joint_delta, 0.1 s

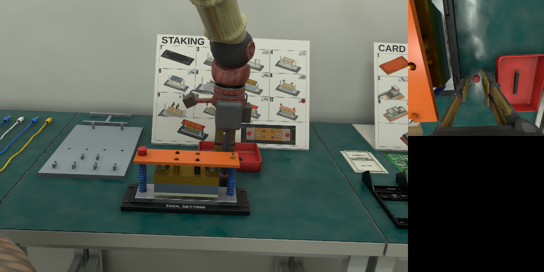R joints 17 41 31 67 1 40 59, 682 -199 823, 1 1 -100, 97 22 1, 32. Torso joints 258. Camera -103 -321 1246, 90 20 -39, 23 -97 4

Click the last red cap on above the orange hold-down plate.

R500502499499500501500477
